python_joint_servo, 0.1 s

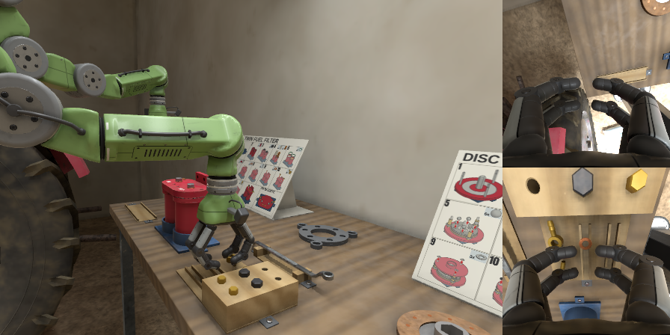R joints 4 -12 39 63 145 109 -39, 458 -224 831, 0 0 -100, -100 0 0, 23, tips 18 -19 130, 18 20 130, -18 20 131, -18 -20 131. L joints 30 15 54 38 51 -136 97, 529 458 1032, 0 0 -100, -24 -97 0, 15, tips 19 15 131, 18 -16 131, -18 -15 131, -18 16 131. Torso joints 834. Base. Camera 195 -734 1109, 54 83 -14, 84 -54 2
right.servo_j([0.072, -0.214, 0.684, 1.092, 2.534, 1.899, -0.686])
right.gripper.move(0.023)
right.move_thumb(0.018, -0.019, 0.130)
right.move_index(0.018, 0.020, 0.130)
right.move_middle(-0.018, 0.020, 0.131)
right.move_ring(-0.018, -0.020, 0.131)
left.servo_j([0.527, 0.269, 0.937, 0.657, 0.895, -2.377, 1.699])
left.gripper.move(0.015)
left.move_thumb(0.019, 0.015, 0.131)
left.move_index(0.018, -0.016, 0.131)
left.move_middle(-0.018, -0.015, 0.131)
left.move_ring(-0.018, 0.016, 0.131)
torso.move(0.834)
base.move(0.000, 0.000, 0.000)

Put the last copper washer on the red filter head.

right.servo_j([0.071, -0.212, 0.678, 1.090, 2.537, 1.891, -0.681])
right.move_middle(-0.018, 0.019, 0.131)
right.move_ring(-0.018, -0.019, 0.131)
left.servo_j([0.527, 0.270, 0.936, 0.657, 0.894, -2.377, 1.699])
left.move_thumb(0.019, 0.016, 0.131)
